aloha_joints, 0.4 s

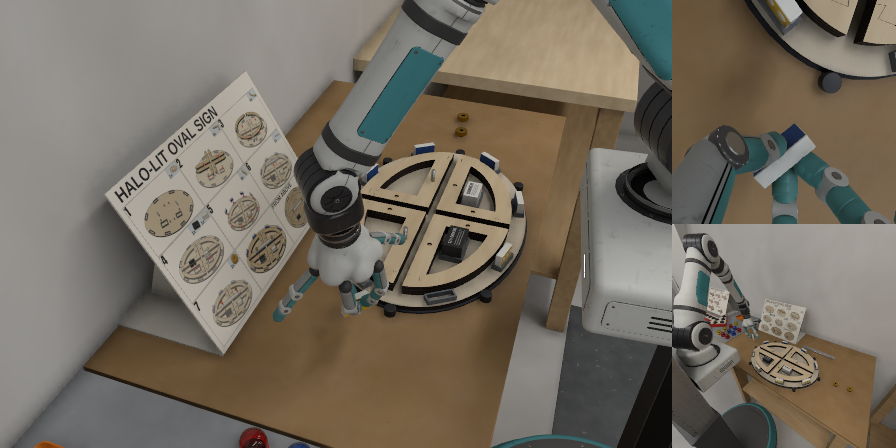R joints -21 32 116 -15 42 -104, 471 111 77, -10 -23 -97, -75 66 -8, 11, tips 0 -11 147, 112 -36 129, 9 12 147, -8 12 147, -112 -36 129. Torso joints 763. Base. Camera 292 849 786, 22 -77 -60, -96 -27 -1
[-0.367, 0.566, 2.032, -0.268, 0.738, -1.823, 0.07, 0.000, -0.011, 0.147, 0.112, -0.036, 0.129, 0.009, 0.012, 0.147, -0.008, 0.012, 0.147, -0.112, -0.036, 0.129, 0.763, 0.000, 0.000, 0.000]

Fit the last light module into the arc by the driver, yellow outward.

[-0.239, 0.441, 2.283, -0.243, 0.668, -1.719, 0.00, 0.000, -0.001, 0.141, 0.113, -0.036, 0.129, 0.005, 0.004, 0.142, -0.004, 0.004, 0.142, -0.112, -0.036, 0.129, 0.763, 0.000, 0.000, 0.000]
